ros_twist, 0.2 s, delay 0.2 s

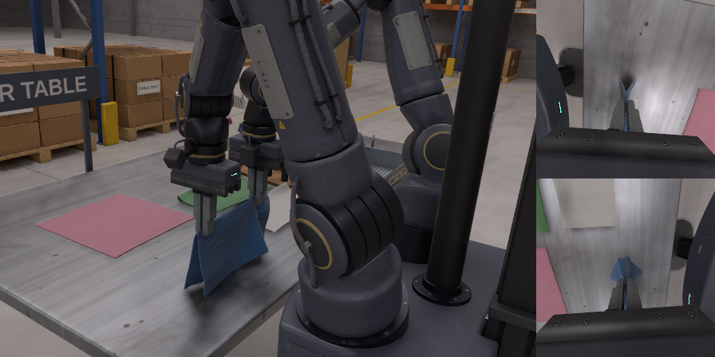R 352 -38 124, 0 0 -100, -100 -4 0, 5. L 344 132 124, 0 0 -100, 100 5 0, 4. Base. Camera -159 743 491, 50 -80 -33, -84 -54 5

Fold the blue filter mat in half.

right_twist: {linear: {x: -0.025, y: -0.001, z: 0.031}, angular: {x: 0.00, y: 0.00, z: 0.00}}
right_gripper: {position: 0.002}
left_twist: {linear: {x: -0.022, y: -0.001, z: 0.037}, angular: {x: 0.00, y: 0.00, z: 0.00}}
left_gripper: {position: 0.000}
cmd_vel: {linear: {x: 0.000, y: 0.000}, angular: {z: 0.00}}
